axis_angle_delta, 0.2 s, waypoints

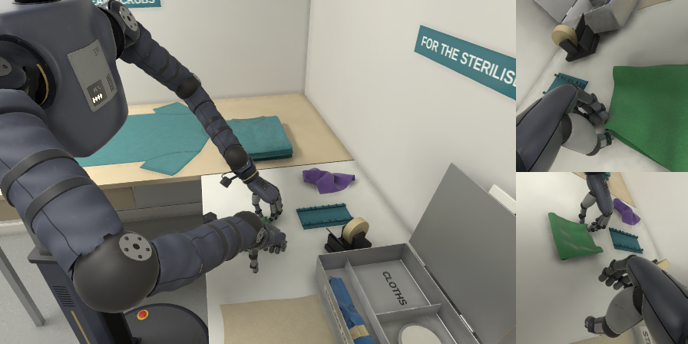R 459 -58 939, 0 0 -100, 37 93 0, 60, tips 15 9 124, 21 84 125, 4 84 125, -13 85 122, -28 87 110. L 458 183 865, 2 -1 -100, -92 38 -2, 18, tips 15 -31 124, 21 -63 125, 4 -65 125, -13 -62 122, -28 -64 109. Base. Camera 496 -663 1611, -6 83 -56, 100 6 -1

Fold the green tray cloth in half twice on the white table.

right position: 0.0 0.0 0.0; gripper: 6.0; thumb: 0.0 -0.1 0.0; index: 0.0 0.0 0.0; middle: 0.0 0.0 0.0; ring: 0.0 0.1 0.0
left position: -0.1 0.3 -0.2; rotation: -0.01 0.00 1.00 4.2; gripper: 0.5; thumb: 0.1 -0.9 -0.3; index: 0.0 0.5 -0.2; middle: 0.0 0.4 -0.1; ring: 0.0 0.3 0.0; little: 0.0 0.2 0.0
base: 0.0 0.0 0.0
